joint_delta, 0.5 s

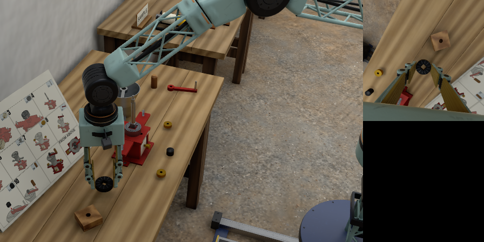R joints -33 70 56 0 53 96, 903 558 65, 1 0 -100, 90 45 1, 53. Torso joints 222. Camera 446 1470 1078, 20 -77 -61, -95 -29 6

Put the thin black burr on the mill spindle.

R532405587502513437491
